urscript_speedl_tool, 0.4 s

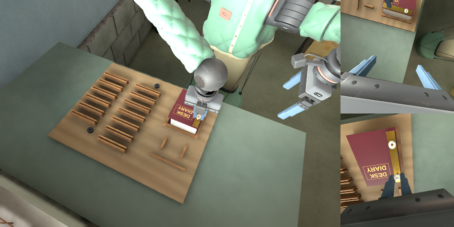R 118 589 362, 0 100 0, 94 0 -34, 17. L 356 456 339, -22 97 10, 41 0 91, 110. Base. Camera 1530, 2 85 53, 100 -2 0

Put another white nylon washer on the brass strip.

speedl(in_tool([-0.002, 0.000, 0.015, 0.00, 0.00, 0.00]), a=5) # right
rq_move(255) # right
speedl(in_tool([0.000, 0.000, 0.000, 0.00, 0.00, 0.00]), a=5) # left
rq_move(0) # left
set_base([0.000, 0.000, 0.000])
